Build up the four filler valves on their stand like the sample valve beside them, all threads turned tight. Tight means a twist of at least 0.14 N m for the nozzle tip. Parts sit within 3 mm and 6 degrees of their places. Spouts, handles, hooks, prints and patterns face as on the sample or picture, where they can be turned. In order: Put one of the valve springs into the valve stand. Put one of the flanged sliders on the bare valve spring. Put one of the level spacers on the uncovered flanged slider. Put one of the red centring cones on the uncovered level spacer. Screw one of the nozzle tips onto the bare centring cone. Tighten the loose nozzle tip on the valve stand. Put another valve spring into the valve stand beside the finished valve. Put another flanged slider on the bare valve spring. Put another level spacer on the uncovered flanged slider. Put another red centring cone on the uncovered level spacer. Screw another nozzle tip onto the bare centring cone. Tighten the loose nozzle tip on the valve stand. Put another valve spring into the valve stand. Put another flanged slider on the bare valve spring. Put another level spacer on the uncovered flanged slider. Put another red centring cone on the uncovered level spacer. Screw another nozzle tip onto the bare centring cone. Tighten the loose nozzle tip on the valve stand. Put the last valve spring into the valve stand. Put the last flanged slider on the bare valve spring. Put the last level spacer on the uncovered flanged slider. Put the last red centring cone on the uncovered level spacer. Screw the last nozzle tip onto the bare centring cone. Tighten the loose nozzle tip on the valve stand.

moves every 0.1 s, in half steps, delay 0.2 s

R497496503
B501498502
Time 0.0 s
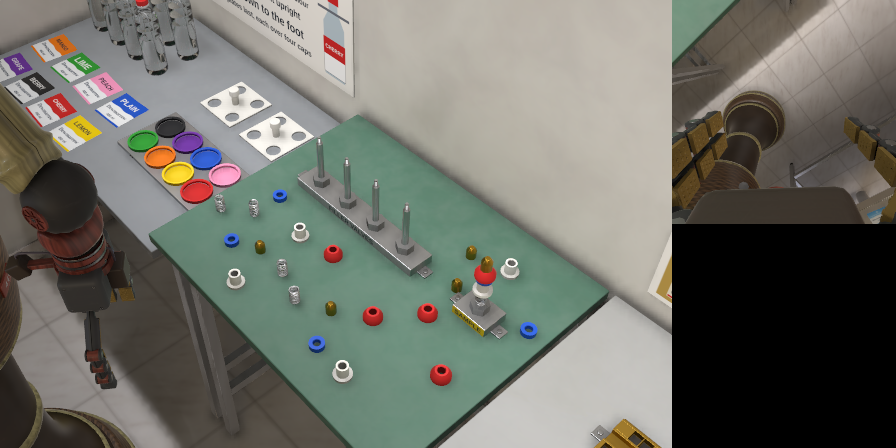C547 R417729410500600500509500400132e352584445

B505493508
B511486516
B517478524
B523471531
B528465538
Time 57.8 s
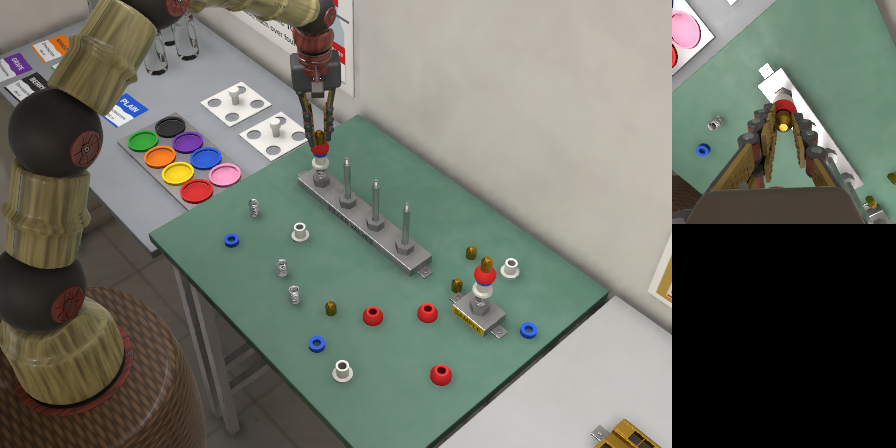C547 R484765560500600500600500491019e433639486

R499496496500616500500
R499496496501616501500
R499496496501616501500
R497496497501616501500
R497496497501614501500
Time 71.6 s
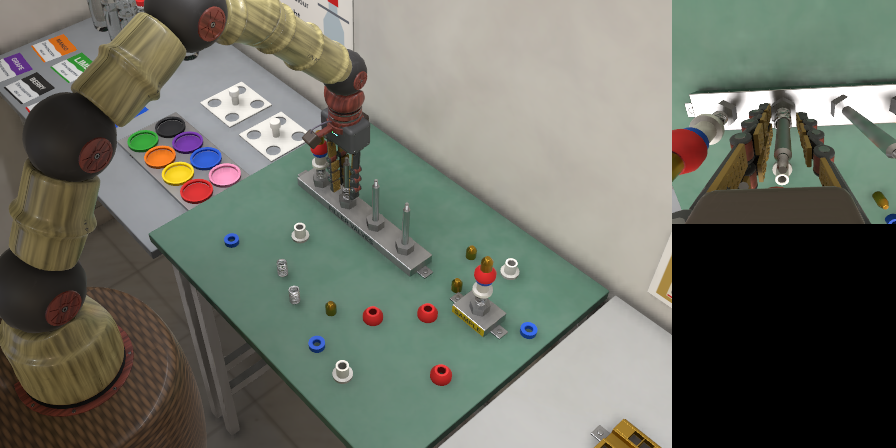C547 R497782544500600500564500423030e443645483

R492398491
R480424483
R456470464
R431510447
R421546440
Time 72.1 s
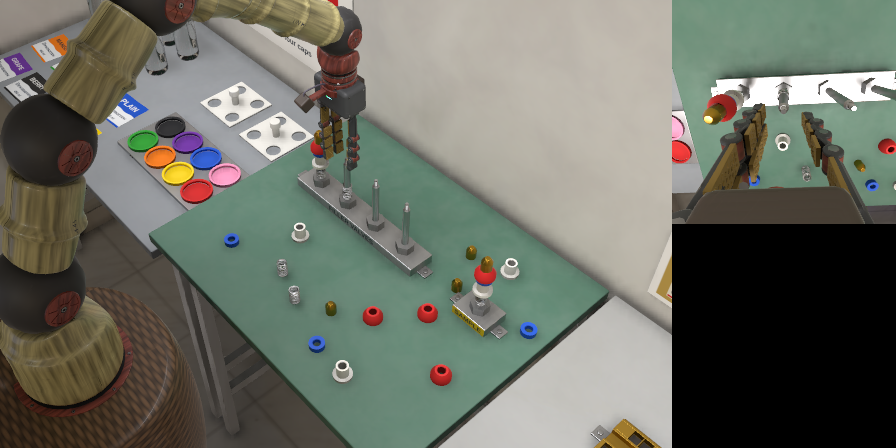C547 R493762541500600500564500423043e435633474

R428568444
R440588453
R452592460
R468578473
R480556483
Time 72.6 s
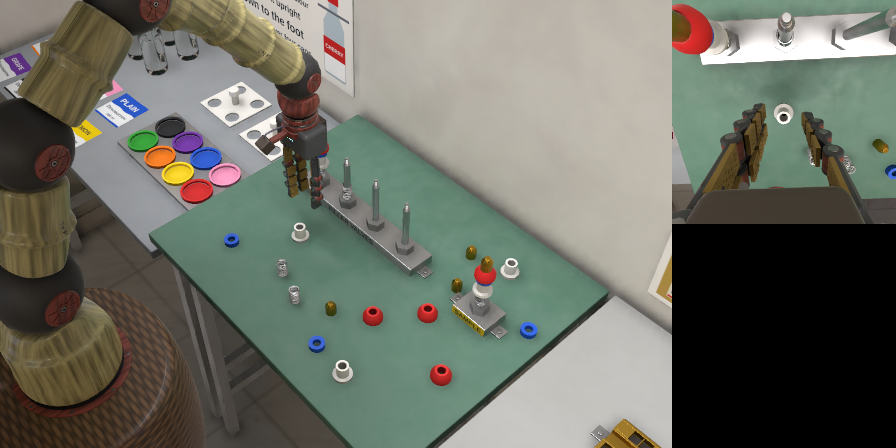C547 R475781528500600500564500423043e431633473

R492526491
hold
R500496497
hold
hold
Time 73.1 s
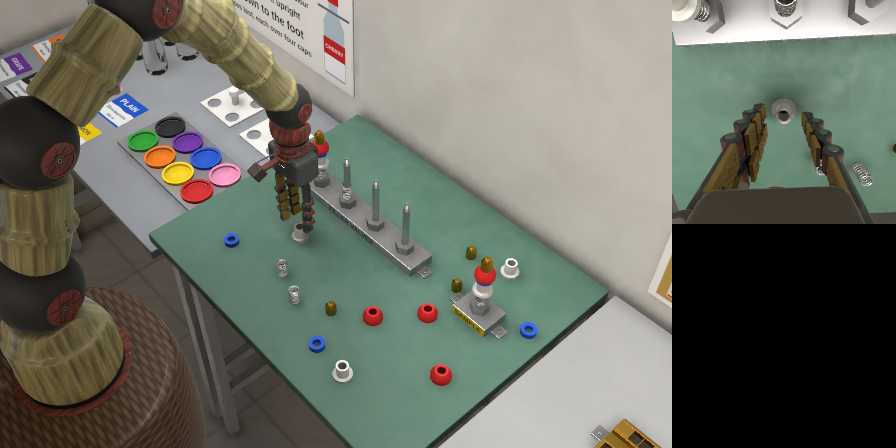C547 R473789526500600500564500423043e432637475

hold
hold
hold
R499498499
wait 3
R500520497
R500540497500500500460
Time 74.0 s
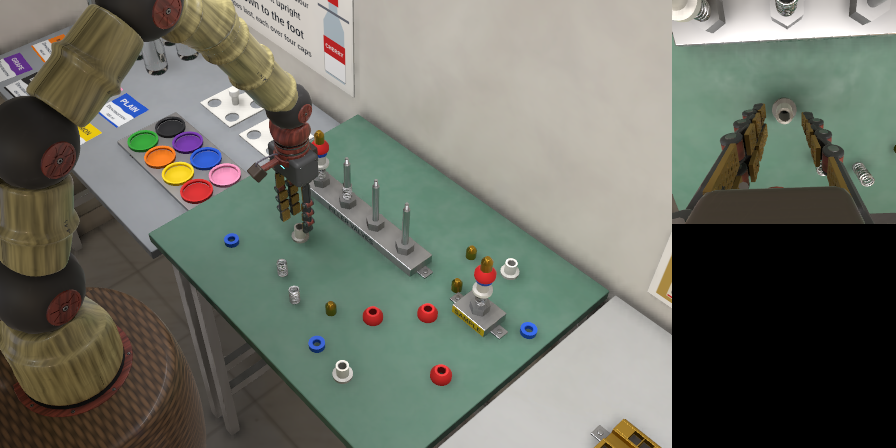C547 R473790526500600500564500423043e433637476

R500540497500500500460
R501522499500500500460
R500506497
hold
R499496496501500499461
